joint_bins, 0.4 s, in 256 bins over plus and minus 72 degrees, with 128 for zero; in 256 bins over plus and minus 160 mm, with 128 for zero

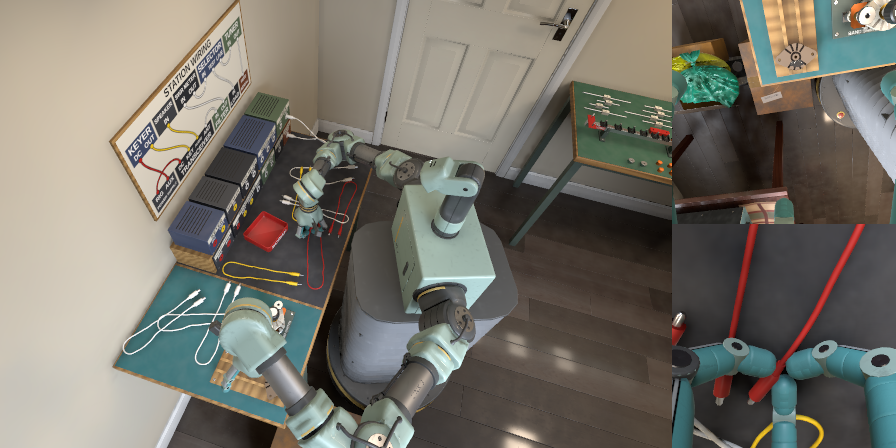R joints 48 55 -56 133 119 -130 127, 349 -255 -1, 0 0 -100, 98 -19 -1, 10, tips 0 -15 132, 9 5 133, -11 7 132. L joints 121 48 -93 97 -118 136 -89, 458 282 310, 0 0 -100, 0 -100 0, 142, tips 0 82 147, 71 -41 147, -71 -41 147. Torso joints 260. Base. Camera 359 513 1190, -7 -56 -83, -100 6 5

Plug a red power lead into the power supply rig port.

128 128 128 128 128 128 128 12 128 128 128 124 127 128 128 128 128 128 128 128 128 128 128 128 255 128 128 128 128 128 128 128 128 128 128 128 128 128
